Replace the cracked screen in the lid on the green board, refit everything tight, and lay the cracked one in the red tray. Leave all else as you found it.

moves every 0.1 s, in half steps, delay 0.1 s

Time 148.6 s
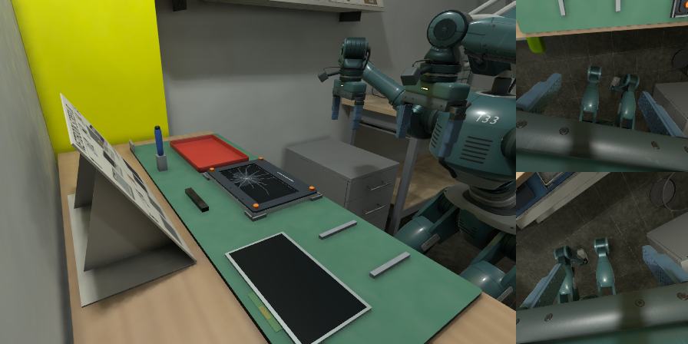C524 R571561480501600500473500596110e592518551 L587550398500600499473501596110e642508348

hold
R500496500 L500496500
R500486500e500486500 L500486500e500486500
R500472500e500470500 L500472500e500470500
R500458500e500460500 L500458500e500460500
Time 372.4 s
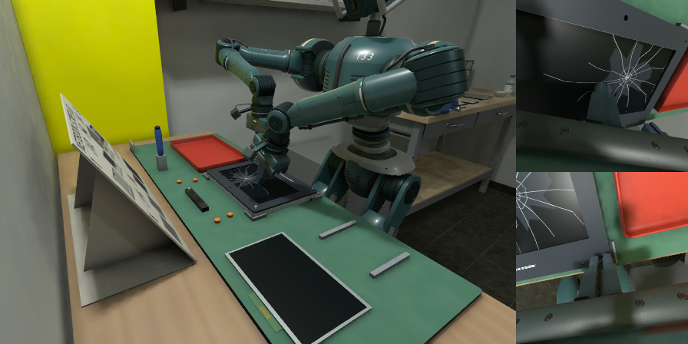C524 R506588474501600500447501584006e474513540 L504591438477591535452458577000e573513376

R456494445
R446498432
R441500424e504498444
R439500420498498502500
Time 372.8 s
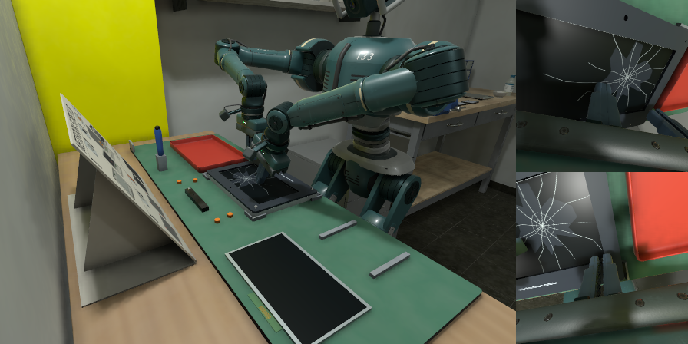C524 R498587463502600501447500585006e474514533 L504591438477591535452458577000e573513376

R437500420
R437500420
R437500420
R437500420
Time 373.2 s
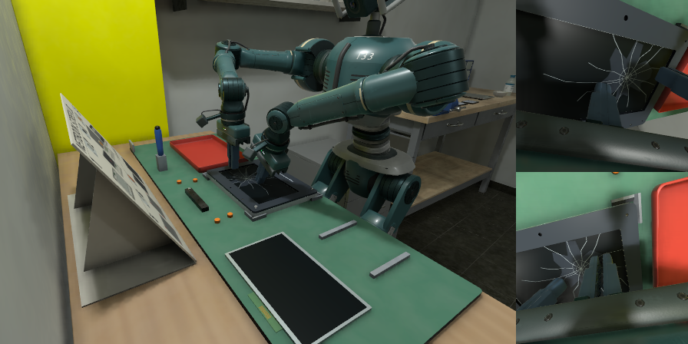C524 R485587446501600500446501584006e477515520 L504591438477591535452458577000e573513376

R437502420
R437500422
R444502430
R452504440
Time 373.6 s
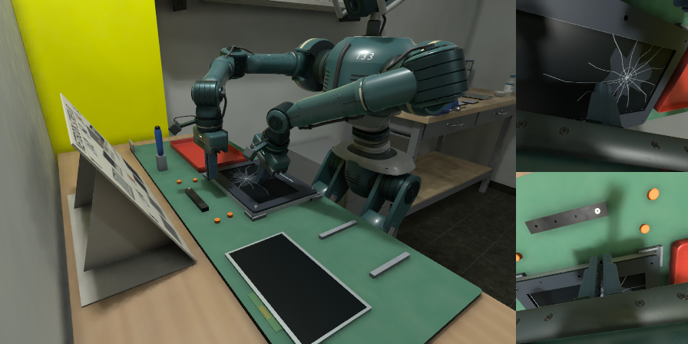C524 R472587429502600500446501584006e483519503 L504591438477591535452458577000e573513376

R464508453
R475508467
hold
R494502494
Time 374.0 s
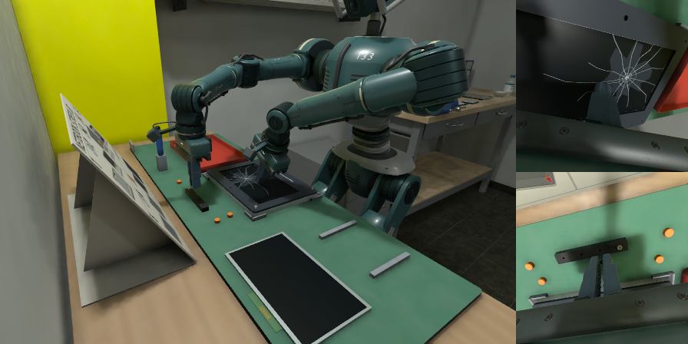C524 R464589419502600500446501584006e493524487 L504591438477591535452458577000e573513376

hold
hold
hold
R500512500
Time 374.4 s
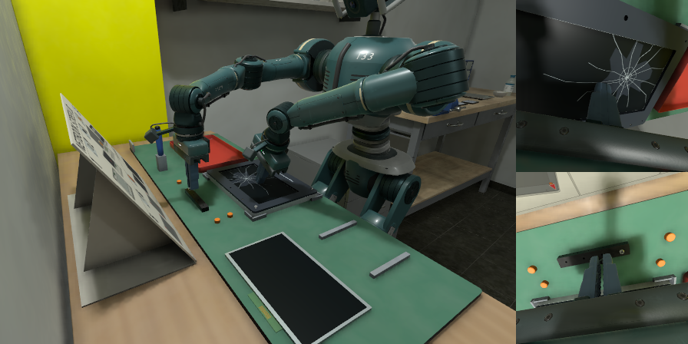C524 R464589418501600500446501584006e495524486 L504591438477591535452458577000e573513376

R500524500
R500524500
R500514500
R500506500
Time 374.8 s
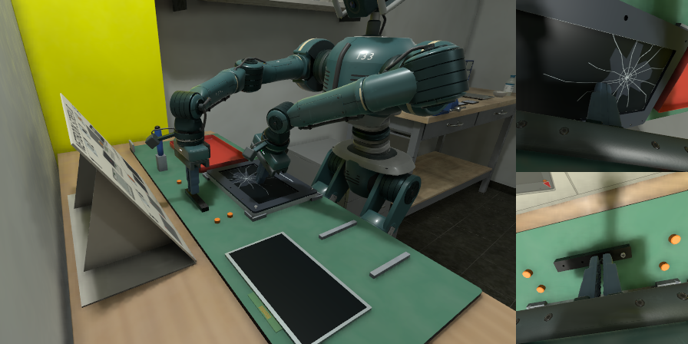C524 R464593418501600500446501584006e495526486 L504591438477591535452458577000e573513376

hold
hold
R498502500
R498504498500502500516
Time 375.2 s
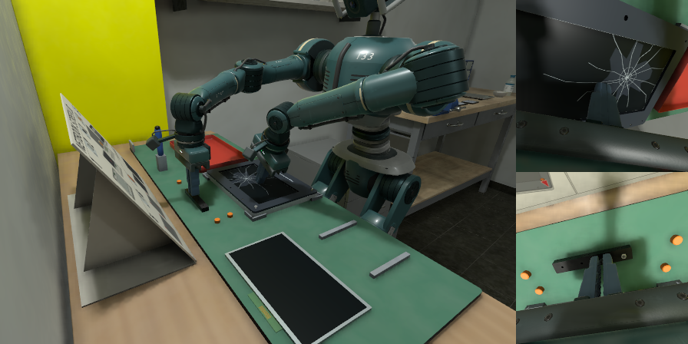C524 R464593418501600500446501584006e495526486 L504591438477591535452458577000e573513376

R500504498
hold
hold
hold
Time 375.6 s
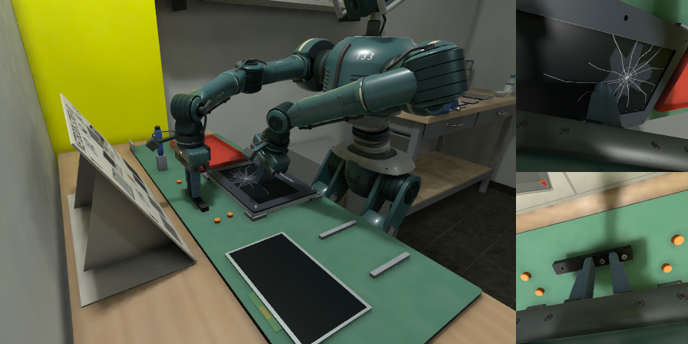C524 R464594418501600500447501585022e495527486 L504591438477591535452458577000e573513376

hold
R498486500 L502494500
R500472500500500498478 L502476498500500498522
R514464506496500496500 L499466484494500496500
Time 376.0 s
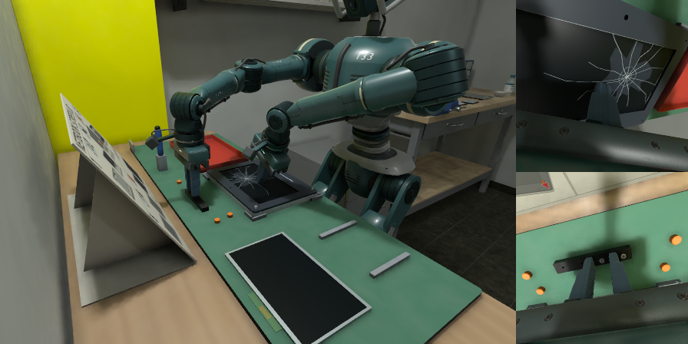C524 R464591418501600500447501585018e495525486 L504589437478591535451458577004e574512375

R530466513492498494500 L499470468488500492500e500468506
R545476525486500492500 L494480448484502491500
R561484530484500489500 L494492432480502487500
R573488536482500487500 L495500418477500485500
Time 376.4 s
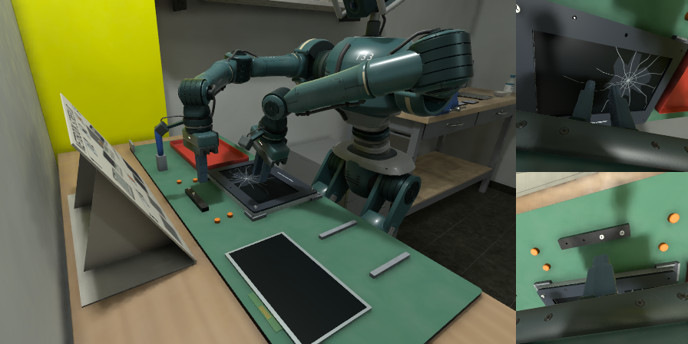C524 R471585422506600492447510584000e486521497 L504585429483595526450469581022e574507376

R583492541482500487500e461492591 L493504410475500485500
R590496545479500485500e469498587 L493506412475500485500
R592498545479500485500e477502579 L493506420475500485500
R583504541482500487500 L496506436482500489500
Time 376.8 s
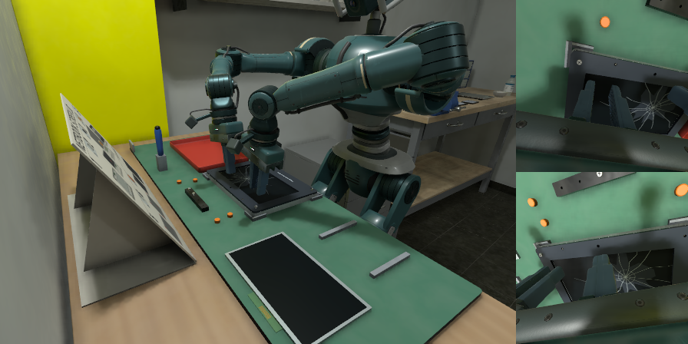C524 R491583432516596476449529581000e476520520 L502586408496600507447492584022e571505378

R573506534482500487500 L496502452486500492500
R555516526486500488500 L499504470490500494500
R535522517490500492500
R518524507494498496500
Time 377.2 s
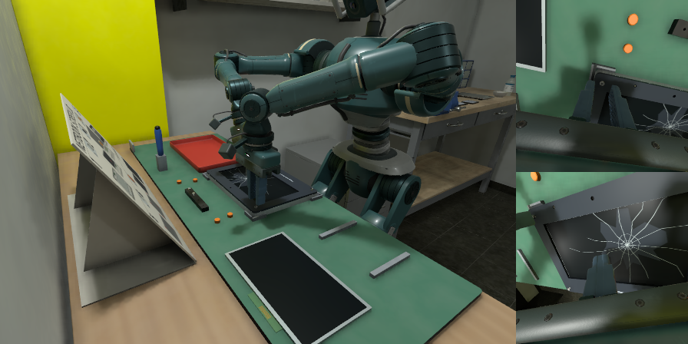C524 R503585437522591466452541577000e475522529 L502586401500600499447501585022e570505379

R508522502
R500516500 L500500500
hold
hold
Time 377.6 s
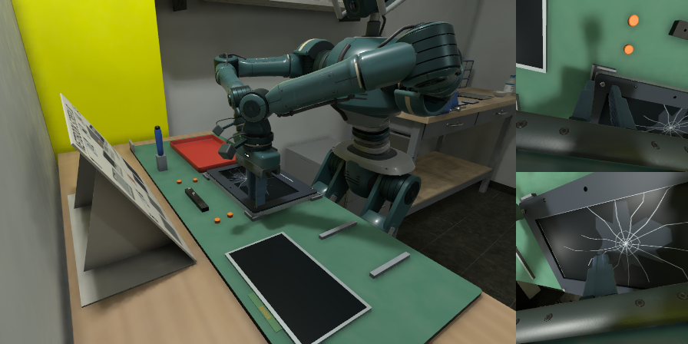C524 R504589438524590464452543576000e474525530 L502586401500600499447501585022e570505379

R500502500 L500502500
R500510500 L500514500
R500520500 L500524500
R500520500 L498522502
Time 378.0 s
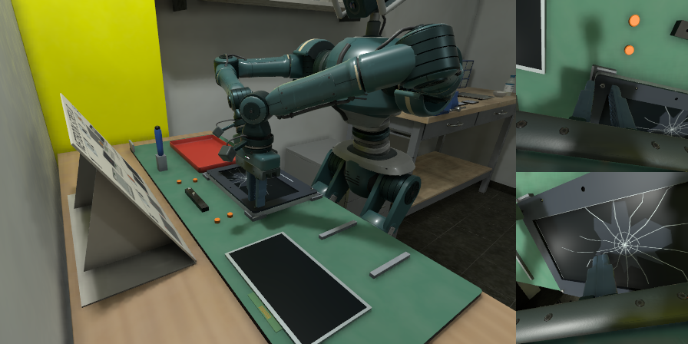C524 R504590438524590464452543576000e474526530 L502588401500600499447501585022e569506379

R500516500 L500514502
R500512500 L500506500
hold
hold
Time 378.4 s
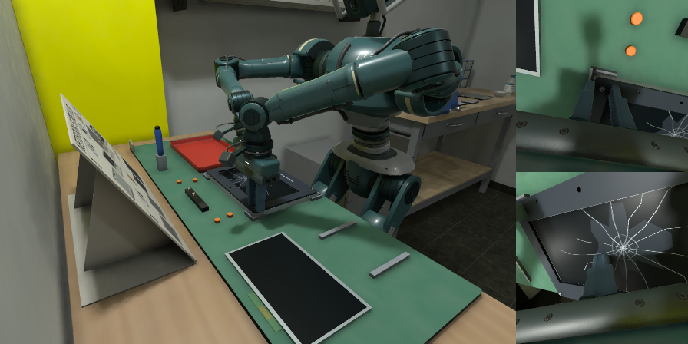C524 R504592438524590464452543576000e474527530 L502591401500600499447501585022e569507379

L500500500500500500478
hold
hold
hold
hold
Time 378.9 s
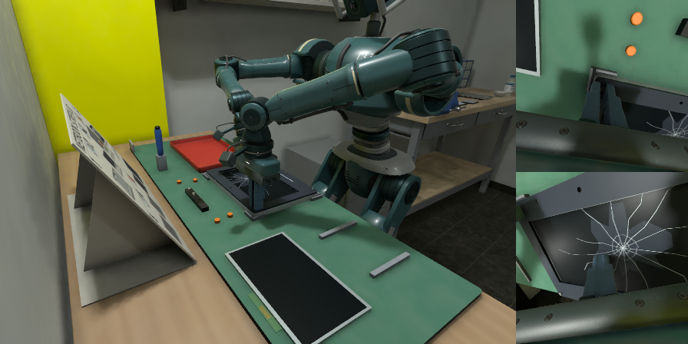C524 R504592438524590464452543576000e474527530 L502591401500600499447501585006e569507379

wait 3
L498498498
L498492498
L498486500e502486502
L500484500
